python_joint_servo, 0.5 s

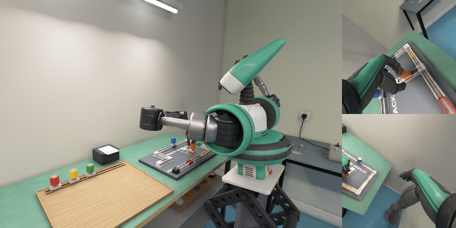R joints 131 89 -64 111 -81 111 -156, 326 -399 1267, 0 0 -100, 100 0 0, 96, tips 15 -12 123, 21 106 124, 4 106 125, -13 107 122, -28 104 102. L joints 100 26 -100 105 100 -43 -15, 396 -101 928, 0 -3 -100, 0 100 -3, 35, tips 15 -20 124, 23 -70 124, 6 -70 124, -10 -40 66, -22 -39 59. Torso joints 240. Base. Camera -231 833 1351, 64 -74 -21, -75 -66 3
right.servo_j([2.289, 1.546, -1.113, 1.936, -1.416, 1.945, -2.722])
right.gripper.move(0.096)
right.move_thumb(0.015, -0.012, 0.123)
right.move_index(0.021, 0.106, 0.124)
right.move_middle(0.004, 0.106, 0.125)
right.move_ring(-0.013, 0.107, 0.122)
right.move_little(-0.028, 0.104, 0.102)
left.servo_j([1.754, 0.448, -1.738, 1.835, 1.748, -0.759, -0.270])
left.gripper.move(0.035)
left.move_thumb(0.015, -0.020, 0.124)
left.move_index(0.023, -0.070, 0.124)
left.move_middle(0.006, -0.070, 0.124)
left.move_ring(-0.010, -0.040, 0.066)
left.move_little(-0.022, -0.039, 0.059)
torso.move(0.240)
base.move(0.000, 0.000, 0.000)

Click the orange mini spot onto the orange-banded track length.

right.servo_j([2.292, 1.545, -1.110, 1.935, -1.414, 1.948, -2.720])
left.servo_j([1.778, 0.453, -1.729, 1.849, 1.750, -0.801, -0.251])
left.gripper.move(0.044)
left.move_index(0.023, -0.080, 0.127)
left.move_middle(0.006, -0.078, 0.127)
left.move_little(-0.021, -0.038, 0.059)
